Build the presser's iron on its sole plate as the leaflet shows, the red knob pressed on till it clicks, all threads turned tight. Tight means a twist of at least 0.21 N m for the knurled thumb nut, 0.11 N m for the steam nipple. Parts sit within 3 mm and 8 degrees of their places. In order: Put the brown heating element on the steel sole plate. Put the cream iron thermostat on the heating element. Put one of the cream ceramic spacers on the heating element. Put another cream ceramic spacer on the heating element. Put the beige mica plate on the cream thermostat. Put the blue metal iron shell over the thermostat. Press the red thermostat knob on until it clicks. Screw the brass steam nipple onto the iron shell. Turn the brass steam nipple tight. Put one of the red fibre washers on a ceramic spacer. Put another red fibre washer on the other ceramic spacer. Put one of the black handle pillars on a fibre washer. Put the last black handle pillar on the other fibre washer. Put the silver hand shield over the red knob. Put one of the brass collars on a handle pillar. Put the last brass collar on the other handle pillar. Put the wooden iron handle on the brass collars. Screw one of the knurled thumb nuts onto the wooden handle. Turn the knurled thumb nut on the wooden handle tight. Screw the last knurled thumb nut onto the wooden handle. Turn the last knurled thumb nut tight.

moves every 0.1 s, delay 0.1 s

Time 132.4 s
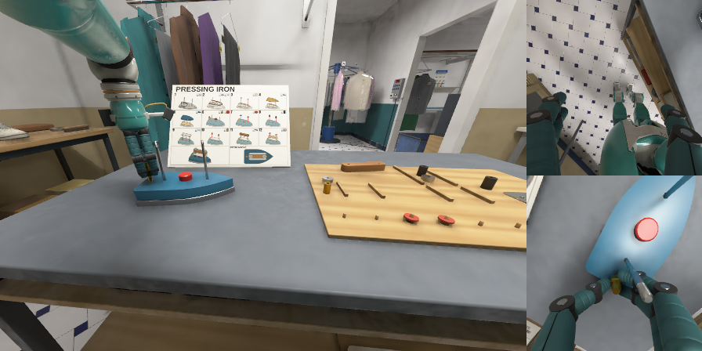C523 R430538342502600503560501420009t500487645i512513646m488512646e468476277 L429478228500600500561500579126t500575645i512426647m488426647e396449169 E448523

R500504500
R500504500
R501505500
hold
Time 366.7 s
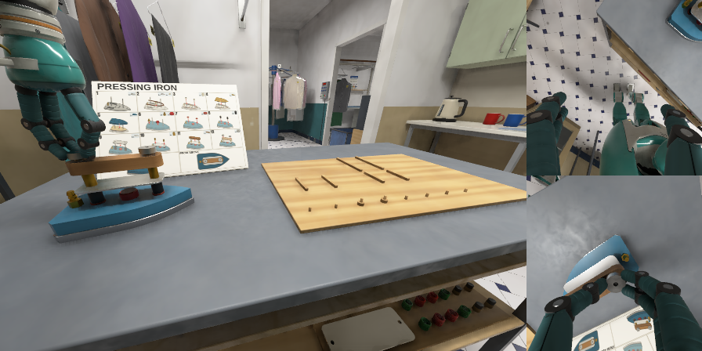C522 R425519322496600501406496533017t500483645i512517647m488517646e470458260 L432477233500600499561500579126t500575645i512426647m488426647e399449173 E448523

Rt500499500i500501500m500501500
R500499500t500498500i500502500m500502500
R500498500500498500500t500497500i500503500m500503500
R500497500500492500500t500496500i500504500m500504500
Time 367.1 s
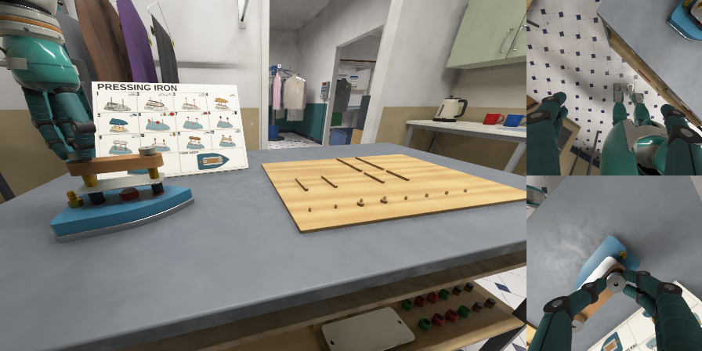C522 R425519322496600501409496540022t500480645i512520647m488520647e470458260 L432477233500600499561500579126t500575645i512426647m488426647e399449173 E448523

R500497500501483500500t500494500i500506500m500506500
R500498500501467500500
R500499500502453500500m500503500
R500500501502447499500
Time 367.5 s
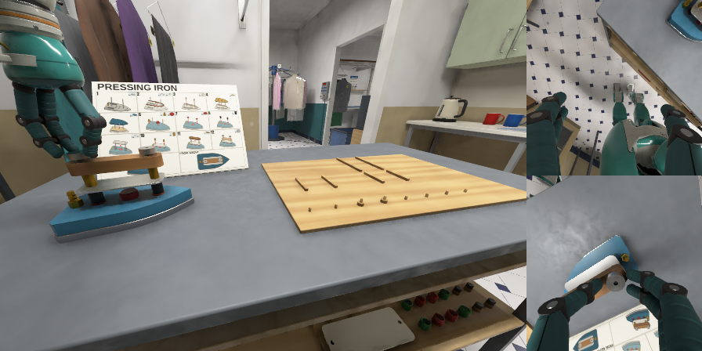C522 R425518322496600501400496495033t500475645i512525647m488525647e470457260 L432477233500600499562500579126t500575645i512426647m488426647e399449173 E448523

R500500501502446499500t500499501e500496502
R500500501502445499500
R499500500502445500500t500499500
R500500500502445500500
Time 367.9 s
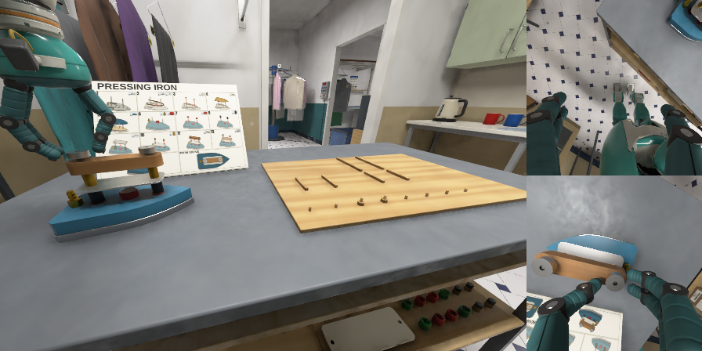C522 R425517322496600501428498431035t500474646i512526647m488525647e470456261 L432477233500600499562500579126t500575645i512426647m488426647e399449174 E448523

R500500500503445499500e501496501
R500500500503445499500
R499499500502445499500
R500502500502445499500
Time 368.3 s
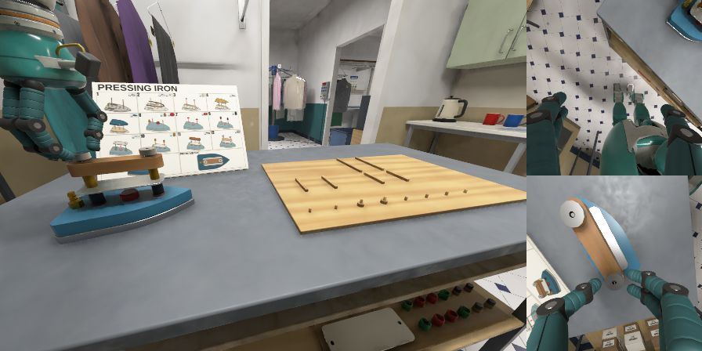C522 R425518322496600502501502400035t500473645i512526647m488526647e471455261 L432478233500600500562500579126t500575645i512426647m488426647e399449173 E448523

R499500500502445500500
R499500500502445500500
R500500500502445499500e500495502
R500500500503445499500
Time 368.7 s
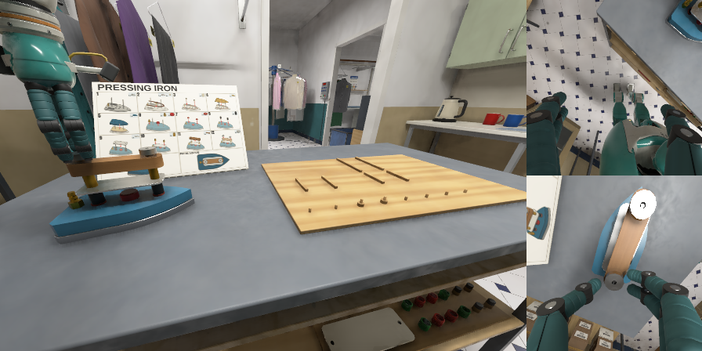C522 R425518322496600501581504441035t500473645i512526647m488526647e471454261 L432478233500600500562500579126t500575645i512426647m488426647e399449173 E448523

R499499499502445500500
R500499499502445499500
R500500499502445499500
R500500500502445500500e501495501
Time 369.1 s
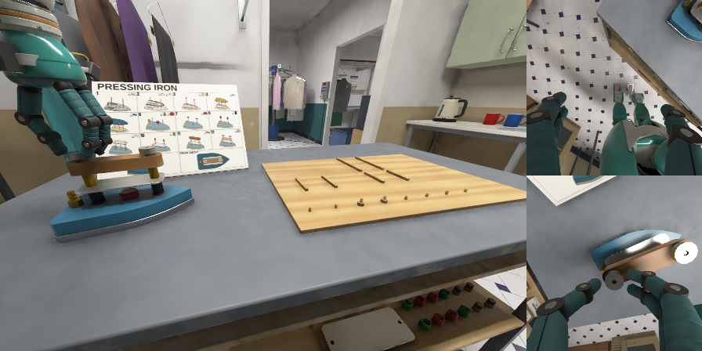C522 R424518322496600501598503519035t500473645i512526647m488526647e471453261 L432477233500600500562500579126t500575645i512426647m488426647e399449173 E448523

R500500500502445500500
R501500500503446499500
R501501499503445499500
R500499500502445500500e501493501
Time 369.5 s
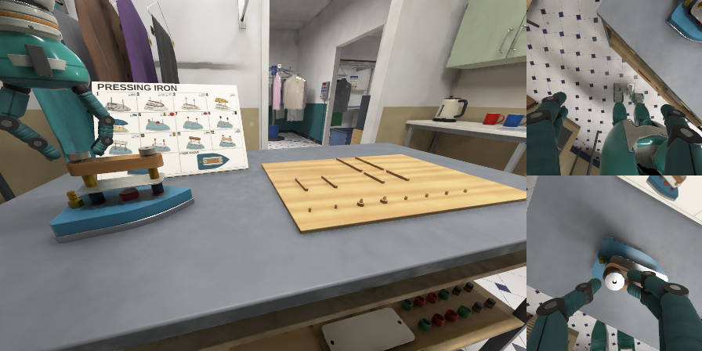C522 R425518322496600502561501579035t500473645i512526647m488526647e471451261 L432478233500600499562500579126t500575645i512426647m488426647e399449173 E448523

R500499500502445499500
R500500500502445499500
R500500500502449499500
R501500500501468500500
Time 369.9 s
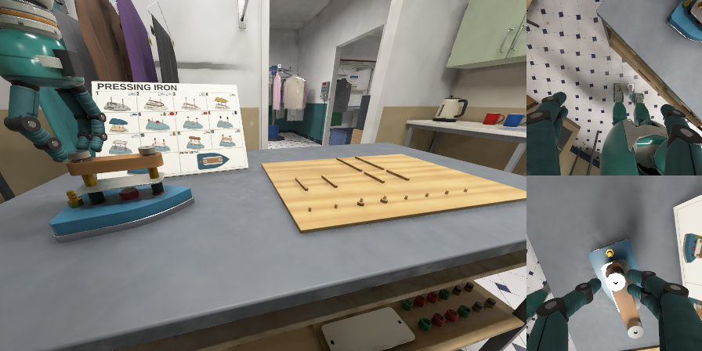C522 R425518322496600501484498599035t500473645i512526647m488526647e471449262 L432477233500600499562500579126t500575645i512426647m488426647e399449174 E448523

hold
R500500500500498500500
hold
hold
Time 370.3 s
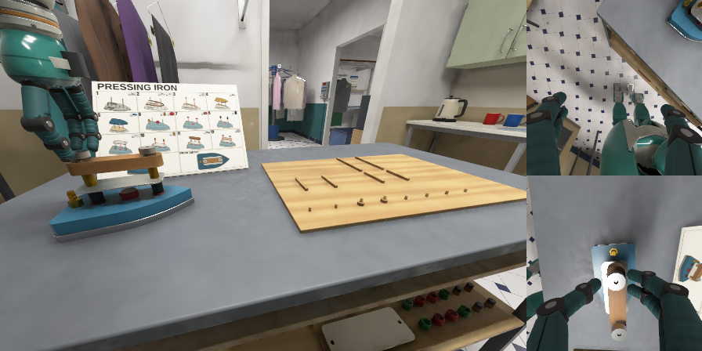C522 R425518322496600501465497594035t500473645i512526647m488526647e472448262 L432477233500600499562500579126t500575645i512426647m488426647e399449174 E448523

R500503500500501500500t500504500i500495500m500495500
R500505500t500511500i500489500m500489500
R500504500500501500500t500503499i500496499m500497499
Rt500502500i500497500m500497500
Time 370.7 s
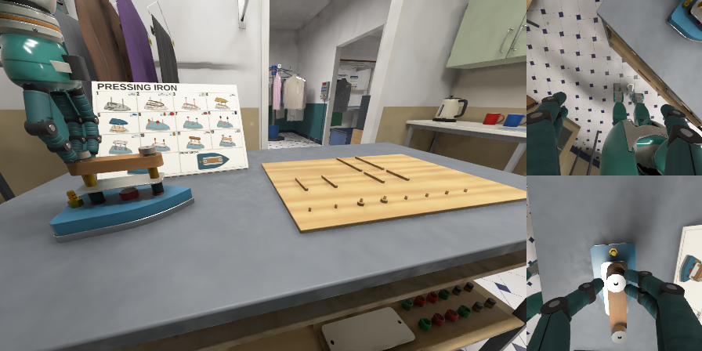C522 R425519322496600501466497594023t500479645i512520647m488519647e471449262 L432477233500600499562500579126t500575645i512426647m488426647e399449174 E448523

R500500500500501500500t500501500i500498499m500499500
R500500500500504500500t500506499i500494499m500495499
R500500500499522500500t500510497i500491497m500492497
R500500500498541500500t500510496i500490497m500491497
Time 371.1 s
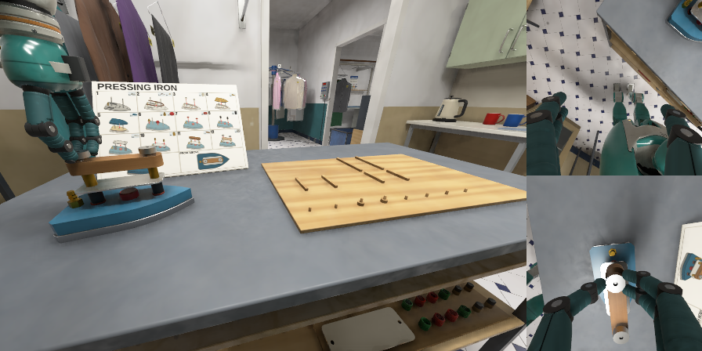C522 R425519322496600501473498596020t500481645i512519647m488518646e471449262 L432477233500600499562500579126t500575645i512426647m488426647e399449174 E448523

R500500500498551501500t500508497i500492497m500494498e500501500
R500500500498553501500i500493498m500495499
R500500500498553501500
R500500500498552500500
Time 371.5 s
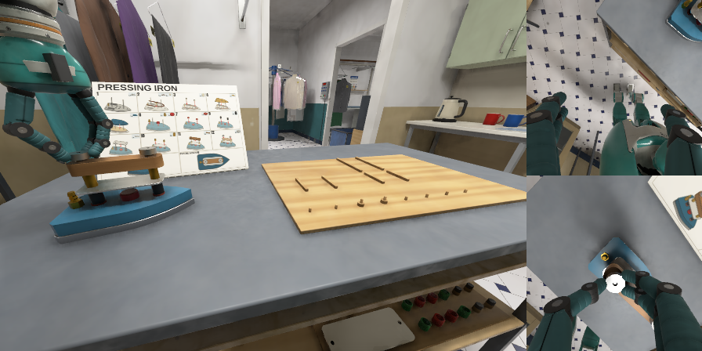C522 R424519322496600501546501589018t500481645i512518646m488516646e471451262 L432478233500600500562500579126t500575645i512426647m488426647e399449173 E448523

R500500500498552500500
R500500500498552501500i500493498
R501500500498553501500
R501500500498553501500
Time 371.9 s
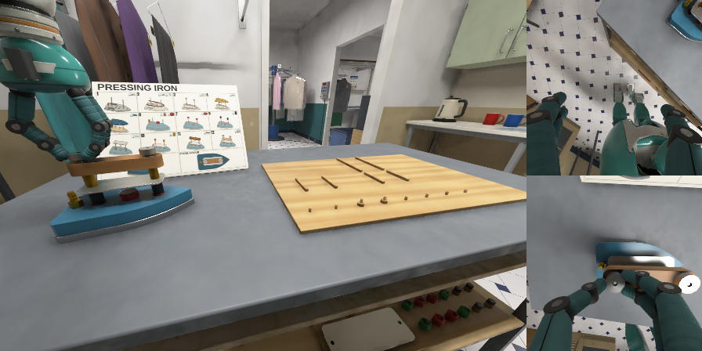C522 R424519322496600502595503531019t500481645i512518646m488516646e471453261 L432478233500600499562500579126t500575645i512426647m488426647e399449173 E448523

R501500500498552501500t500510497i500493498e500499499
R501500500498552501500t500511496i500492498m500495498
R501500500497553501500t500513495i500492497m500494498
R501500500497553501500
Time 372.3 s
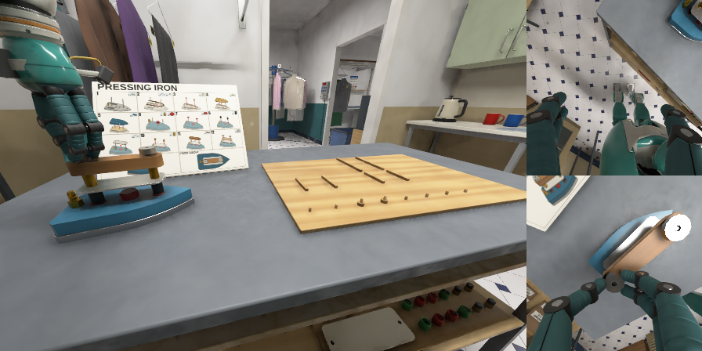C522 R424519322496600501584504446018t500480645i512517646m488515646e471454261 L432477233500600499562500579126t500575645i512426647m488426647e399449173 E448523

R501500500498552500500
R501500500498552500500
R501500500498553501500
R501500500498553501500
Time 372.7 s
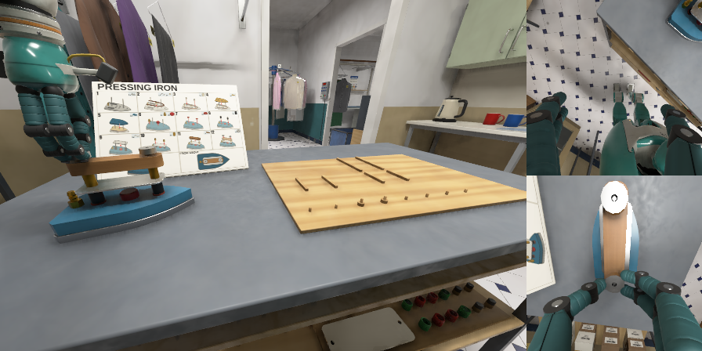C522 R424519322496600501531502405018t500481645i512517646m488515646e470455261 L432477233500600499562500579126t500575645i512426647m488426647e399449173 E448523

R502500500498552501500e500499499
R502500500498552500500
R502499500497553500500
R501500499498553501500
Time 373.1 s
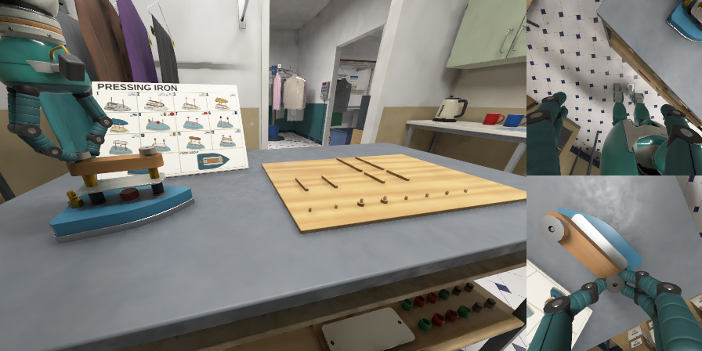C522 R425519323496600502455500411018t500482645i512517646m488516646e470456261 L432477233500600499562500579126t500575645i512426647m488426647e399449173 E448523

R501500499498552501500
R501499499498552501500
R501499499498553501500
R501500498498552501500i500490497m500492497e500499499
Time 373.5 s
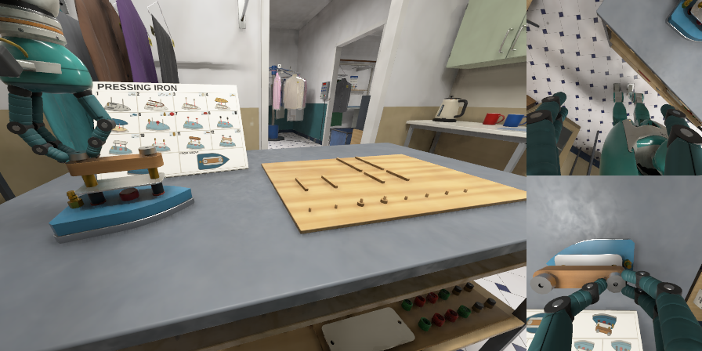C522 R425519322496600502402496479018t500482645i512518646m488517646e470458260 L432477233500600499562500579126t500575645i512426647m488426647e399449173 E448523

R500500499497552501500
R500499499498549501500t500508497i500493498m500494498
R500499499499531500500t500503499i500497499m500498499
Rt500499500i500501500m500501500
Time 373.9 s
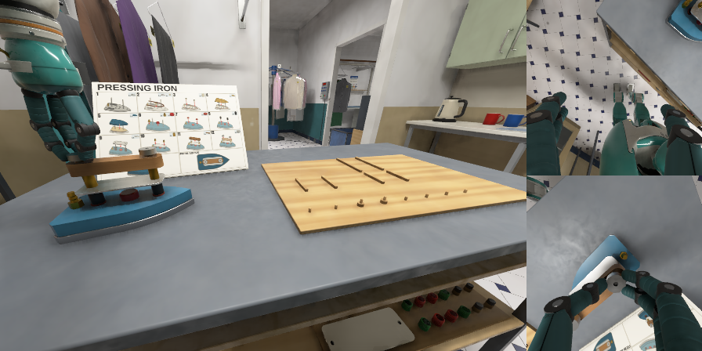C522 R425520322496600502409496542018t500482645i512519647m488517646e470458260 L432478233500600499561500579126t500575645i512426647m488426647e399449173 E448523

Rt500498500i500502500m500502500
R500498500500498500500t500497500i500503500m500503500
R500497500500492500500t500496500i500504500m500504500
R500497500501483500500t500494501i500505500m500506500
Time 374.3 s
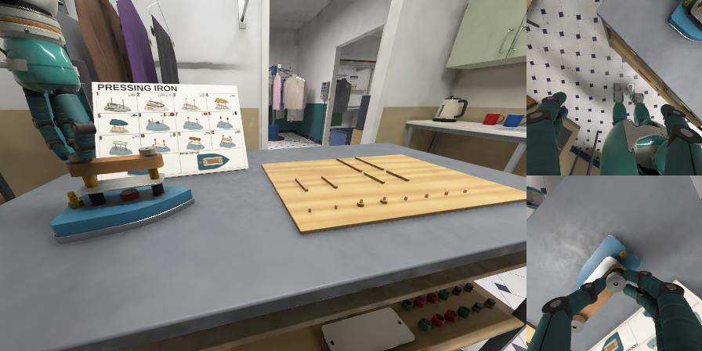C522 R425519322496600501408496539025t500479645i512522647m488521647e470458260 L432478233500600499562500579126t500575645i512426647m488426647e399449173 E448523

R500499500501467500500
R500500500502453499500i500502500
R500500501502446499500t500498500e500495501
R500500501502445499500
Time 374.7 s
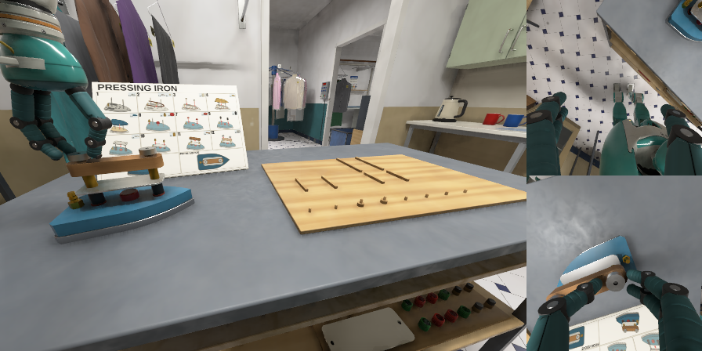C522 R425518322496600502401496487034t500475646i512525647m488525647e470458260 L432478233500600499562500579126t500575645i512426647m488426647e399449173 E448523

R500499501502445500500
R500499500502445500500
R500500500502445499500
R500501500503445499500
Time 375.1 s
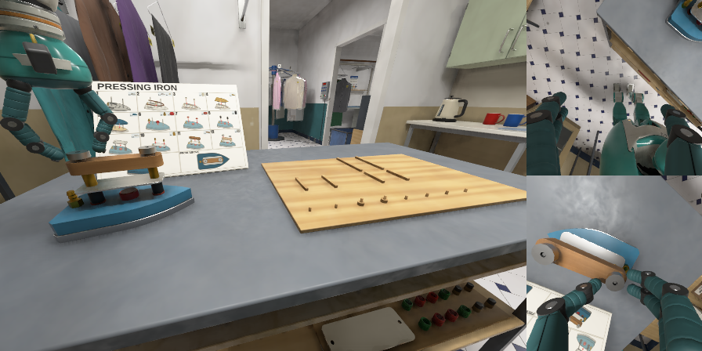C522 R425518322496600501451499413035t500473645i512525647m488525647e470456261 L432477233500600500562500579126t500575645i512426647m488426647e399449174 E448523

R499500500503445499500e501495501
R499500500502445499500
R499499500502445500500
R500502500502445499500
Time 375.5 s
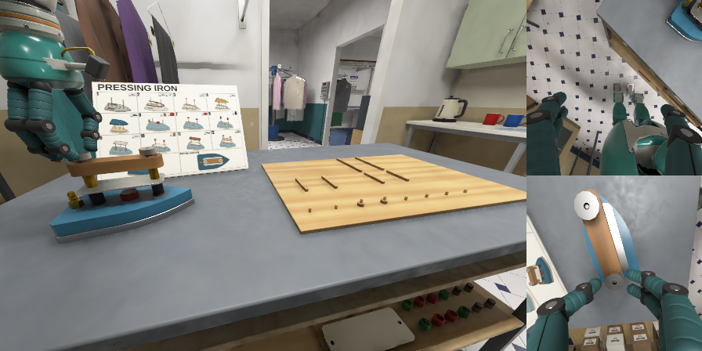C522 R425518322496600501530502405035t500473645i512525647m488525647e471455261 L432478233500600499562500579126t500575645i512426647m488426647e399449173 E448523

R499500500502445499500
R499499500502445499500
R500499499502445500500
R500499499502445500500e501493499
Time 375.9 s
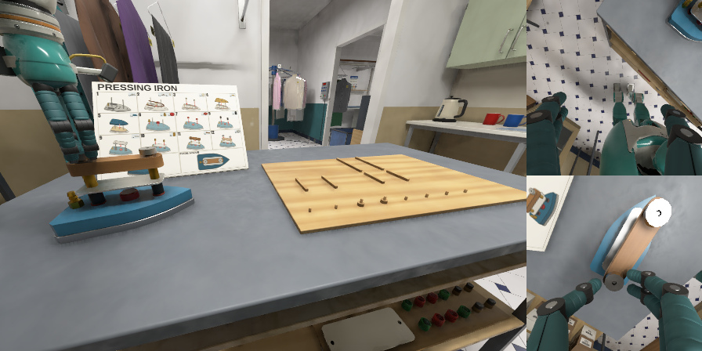C522 R424518322496600501586504448035t500473645i512525647m488525647e471455262 L432478233500600499562500579126t500575645i512426647m488426647e399449173 E448523

R500500499502445500500
R500500500503446499500
R500499500503446499500
R500500499502445499500
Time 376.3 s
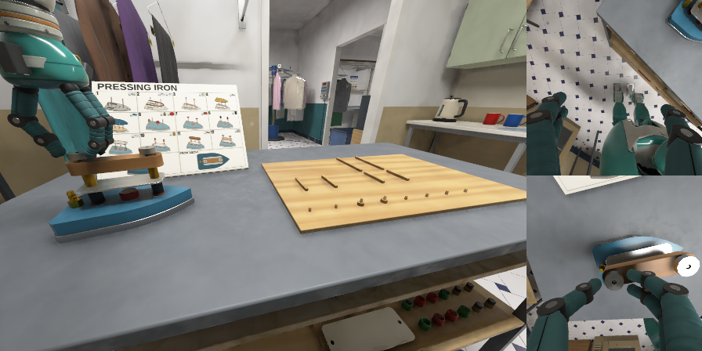C522 R424518322496600502596503527035t500473645i512525647m488525647e471452261 L432477233500600499562500579126t500575645i512426647m488426647e399449173 E448523

R501500500502445500500
R501500500502445500500e501493501
R500500500502445499500
R500500500502445499500
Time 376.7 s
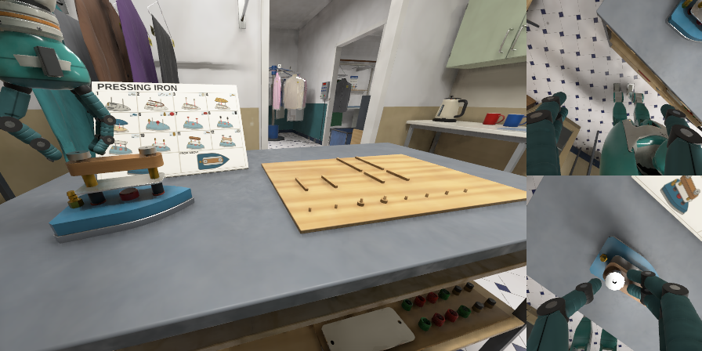C522 R425518322496600501545501589035t500473645i512525647m488525647e471450261 L432477233500600500562500579126t500575645i512426647m488426647e399449173 E448523

R500500500502445499500
R500500500502449500500
R500500500501468500500
R501500500501488500500
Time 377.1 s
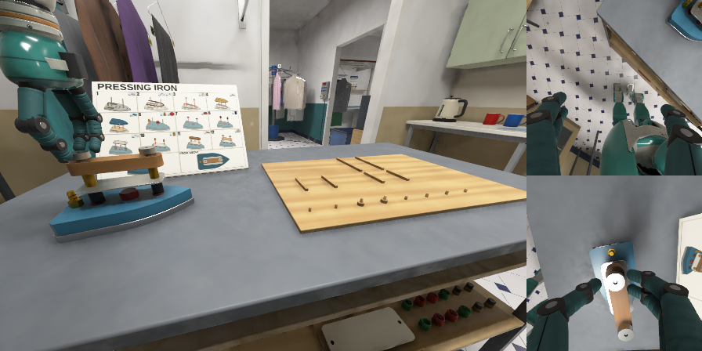C522 R425518322496600501469498595035t500473645i512525647m488525647e472449262 L432477233500600499562500579126t500575645i512426647m488426647e399449173 E448523

hold
hold
R500502500t500504500i500495500m500496500
R500504500500501500500t500505500m500495500
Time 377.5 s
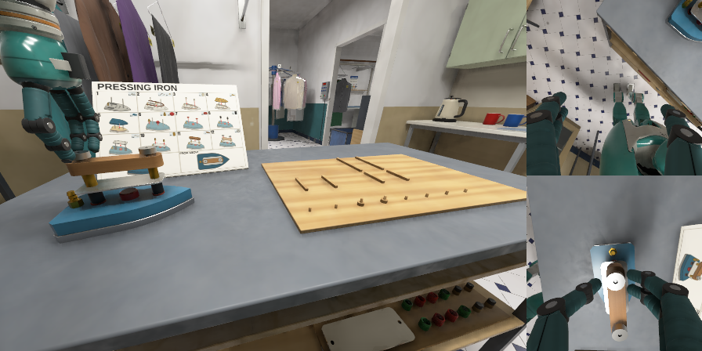C522 R425518322496600502467497594035t500474645i512525647m488525647e472449262 L432477233500600499562500579126t500575645i512426647m488426647e399449173 E448523

R500504499t500505500i500495500m500495500
R500502499500501500500t500505500i500495500m500495500
R500500500t500505500i500495500m500495500
R500500500499501500500t500505500i500499500m500495500
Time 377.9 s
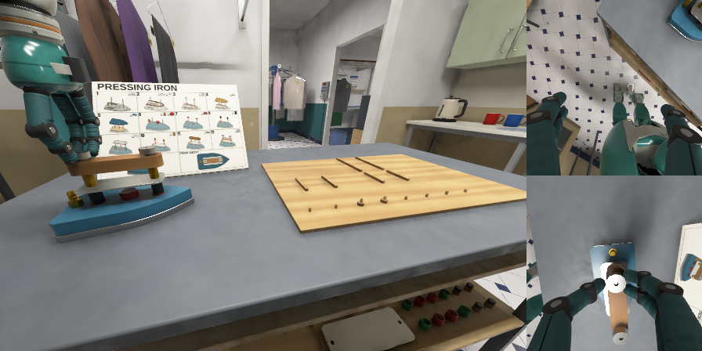C522 R425519322495600502468497595022t500481645i512520647m488519647e471449261 L432477233500600499562500579126t500575645i512426647m488426647e399449173 E448523

Rt500501500m500495500
R500500500500501499500t500505498i500494498m500496498
Rt500514494i500486495m500489495
R500500500500504500500t500518492i500483494m500486494
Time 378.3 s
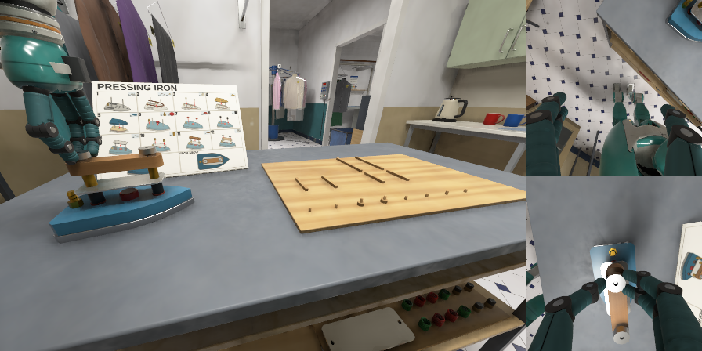C522 R425519322496600501469498595019t500482645i512519647m488517647e471449262 L432477233500600499562500579126t500575645i512426647m488426647e399449173 E448523

R500500500499523501500
R500499500498543501500
R500499500498552501500t500518492e500502499
R500500500498554500500t500519492i500484494m500486495
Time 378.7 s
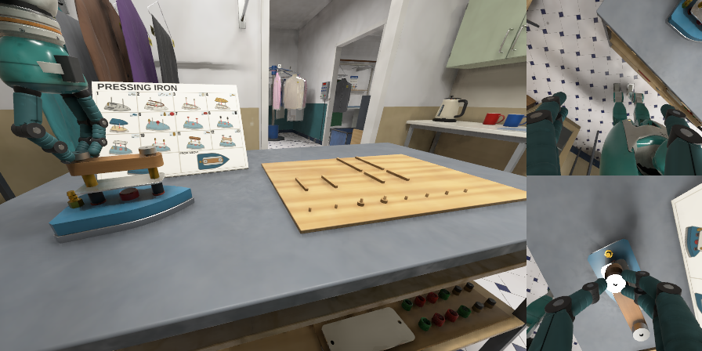C522 R425519322496600501512500599017t500483645i512518646m488516646e471450262 L432477233500600499562500579126t500575645i512426647m488426647e399449173 E448523

R500500500498555500500t500520491i500483494
R500500500498555501500
R500499500498555501500t500523489i500481493m500485494
R501499500497554501500t500524488i500480492m500483493
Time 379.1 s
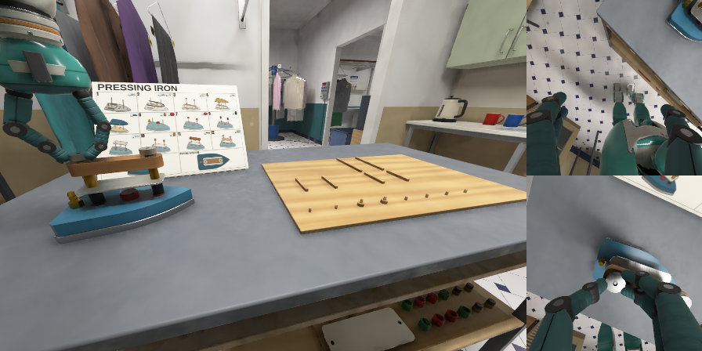C522 R424520322496600502586503551017t500482645i512517646m488515646e471453261 L432478233500600499562500579126t500575645i512426647m488426647e399449173 E448523

R501499500497554501500e500500500
R501499500498555501500
R501499500498555501500
R501499500498554501500
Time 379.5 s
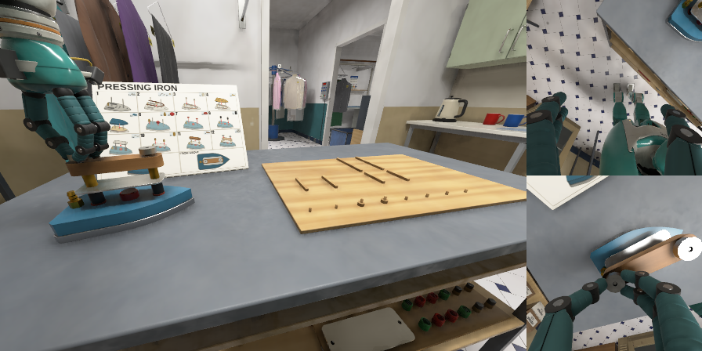C522 R424519322496600502598504482016t500482645i512517646m488515646e471453261 L432478233500600499562500579126t500575645i512426647m488426647e399449173 E448523

R502499500497554501500
R502499500497555501500
R502499500498555500500e500500500
R502499499498554500500
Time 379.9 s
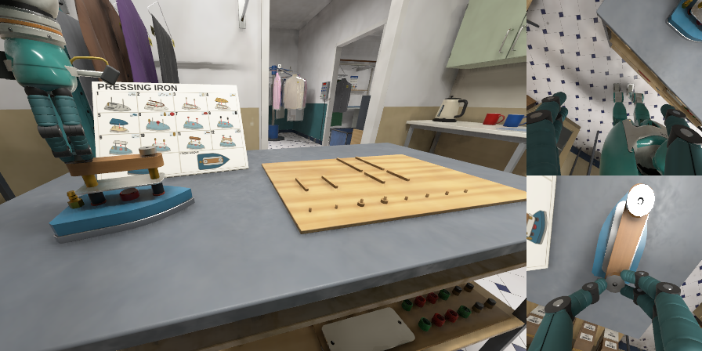C522 R424519322496600501554503416016t500482645i512516646m488515646e471455261 L432478233500600499562500579126t500575645i512426647m488426647e399449173 E448523

R502499499498554501500
R502499499498555501500
R502499499498555501500
R502499499498554501500
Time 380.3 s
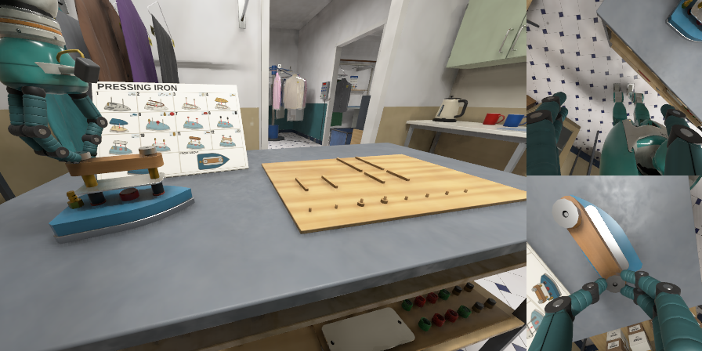C522 R425519322496600502467500406016t500482645i512517646m488515646e470457261 L432477233500600499562500579126t500575645i512426647m488426647e399449173 E448523

R502499499498554501500e500499499
R501499498497555501500
R501499498497555501500
R501499498498552501500
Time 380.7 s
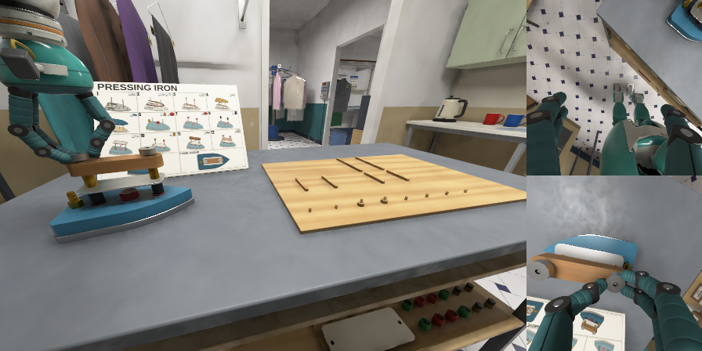C522 R425520322496600501413497451016t500483645i512517646m488515646e470457260 L432478233500600499561500579126t500575645i512426647m488426647e399449173 E448523

R501499498498543500500
R500499499498533500500
R500499499499528501500
R500499499499527501500
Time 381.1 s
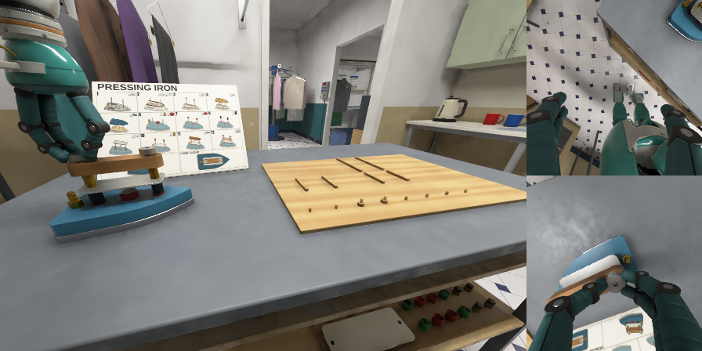C522 R425520322496600501400496508016t500483645i512517646m488516646e470458261 L432478233500600499562500579126t500575645i512426647m488426647e399449173 E448523

R500499499499527500500
R500499499499526500500e500497499
R500499499500516500500
R500499499500506500500
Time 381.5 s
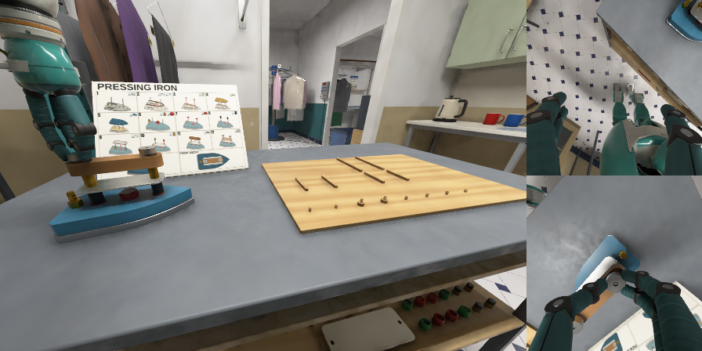C522 R425519322496600501410496544016t500483645i512517646m488516646e470458260 L432478233500600499562500579126t500575645i512426647m488426647e399449173 E448523

hold
R500500500500500500500
hold
hold
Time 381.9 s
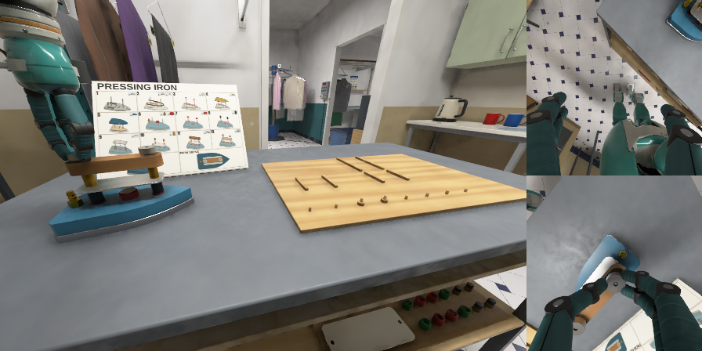C522 R425519322496600501411496545016t500483645i512517646m488516646e470458260 L432477233500600499562500579126t500575645i512426647m488426647e399449173 E448523

R500500500500500500500
hold
Rt500515494i500488496m500489496
R500500499t500503499i500498499m500498499
R500500499500500500500t500499500i500501500m500501500
Rt500497500i500502500m500502500
R500500500500499500500t500497500i500503500m500503500
Rt500494500i500506500m500507500
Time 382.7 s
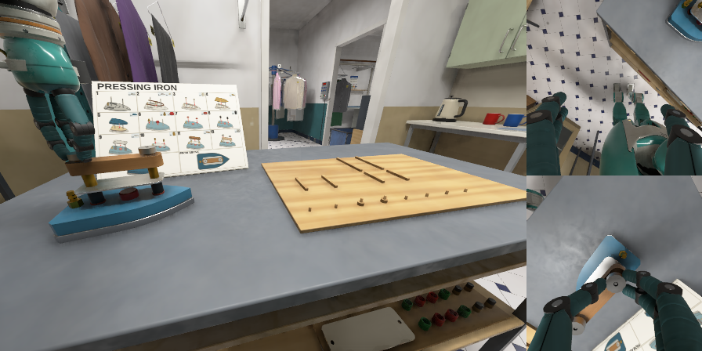C522 R425519322496600501411496545021t500481645i512520647m488518647e470458260 L432477233500600499562500579126t500575645i512426647m488426647e399449174 E448523

Rt500494501i500506500m500508500 L500500500
R500499500i500504500m500505500
R500498500500497500500t500498500
R500497500501490500500t500499500
